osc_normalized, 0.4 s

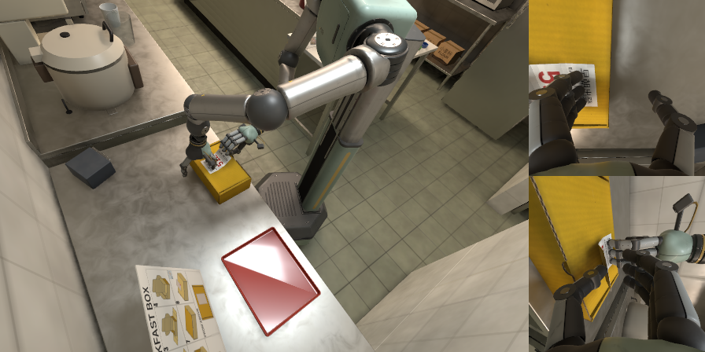R 461 133 927, 81 47 -34, 30 17 94, 23, tips 0 -24 145, 23 17 146, 0 16 147, -23 16 146. L 579 197 898, 6 4 -100, 87 50 7, 96, tips 0 58 145, 23 -56 147, 0 -56 147, -23 -56 147. Base. Camera 527 842 1780, -20 -55 -81, -98 13 15

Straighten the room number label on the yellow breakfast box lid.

[-0.021, -0.020, -0.006, 0.000, 0.000, 0.000, 0.64, 0.000, 0.000, 0.000, 0.000, 0.000, 0.000, 0.000, 0.000, 0.000, 0.000, 0.000, 0.000, 0.000, 0.000, 0.000, 0.000, 0.000, 0.000, -0.55, 0.000, 0.000, 0.000, 0.000, 0.000, 0.000, 0.000, 0.000, 0.000, 0.000, 0.000, 0.000, 0.000, 0.000, 0.000]
